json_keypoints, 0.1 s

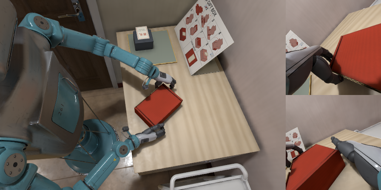R 496 -41 857, 36 85 -39, 92 -39 0, 0, tips 64 96 79, 23 81 105, 5 84 111. L 581 154 873, 7 0 -100, -100 4 -7, 61, tips 15 -9 124, 21 -85 125, 4 -85 126. Base. Camera 413 -300 1704, 5 45 -89, 100 -9 1
{"right": {"points": [453.1, -142.5, 904.2, 487.1, -37.0, 857.0, 505.5, -44.9, 857.1], "thumb": [64.3, 95.9, 79.5], "index": [23.1, 80.8, 104.9], "middle": [4.8, 84.3, 111.4]}, "left": {"points": [572.7, 153.3, 992.6, 540.9, 155.4, 870.1, 621.4, 152.3, 875.8], "thumb": [14.8, -8.9, 124.2], "index": [20.9, -84.7, 125.3], "middle": [4.1, -84.7, 125.6]}, "base": [0.0, 0.0, 0.000]}

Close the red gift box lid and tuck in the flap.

{"right": {"points": [446.3, -131.7, 908.9, 476.6, -27.4, 857.0, 495.2, -34.7, 857.0], "thumb": [64.3, 96.0, 79.4], "index": [23.3, 80.8, 105.0], "middle": [4.8, 84.1, 111.6]}, "left": {"points": [598.8, 153.7, 992.8, 569.8, 160.0, 870.3, 644.8, 144.4, 875.9], "thumb": [15.6, -12.4, 124.1], "index": [20.9, -83.8, 125.4], "middle": [4.1, -85.3, 125.5]}}
